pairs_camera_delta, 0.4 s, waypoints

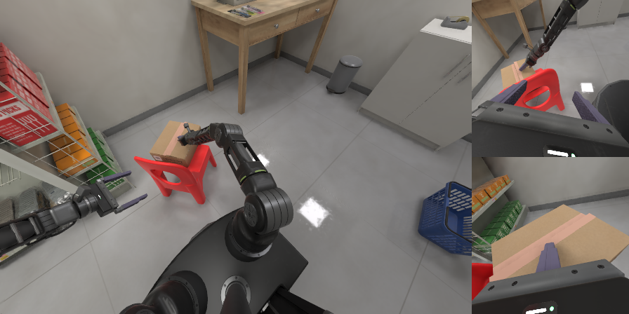R -383 -132 1097, -66 -9 74, 61 -65 46, 0. L -416 117 662, 46 -25 86, 62 78 -10, 110. Camera 1279, 0 -56 -83

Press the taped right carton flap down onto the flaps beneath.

R: position x=+0 y=+2 z=+4 | L: position x=+0 y=+0 z=+0
